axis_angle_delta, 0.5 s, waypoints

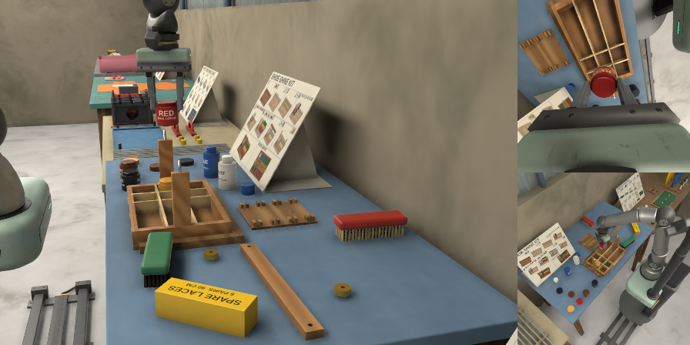R 405 129 250, 1 0 -100, -97 26 -1, 48. Base. Camera 286 -1065 441, 26 92 -28, 96 -27 0

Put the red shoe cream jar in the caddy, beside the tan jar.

position: 0.0 -0.1 -14.3; gripper: 3.8
base: 0.0 0.0 0.0
